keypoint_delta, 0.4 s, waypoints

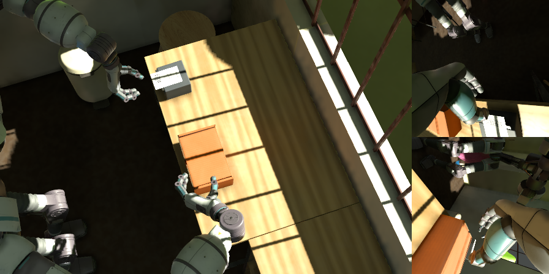R -76 1736 563, 2 43 90, -100 1 1, 79, tips 22 9 154, 30 108 155, 6 108 154. L -328 1765 973, 68 71 20, 42 -59 69, 43, tips 21 -26 153, 30 -90 155, 6 -90 154. Base. Camera 2644, -3 92 39, 100 3 0

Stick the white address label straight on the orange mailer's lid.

R501500501495500499504500499t500500500i500500500m500499500 L491525491522453506530471538t500500500 B501500500
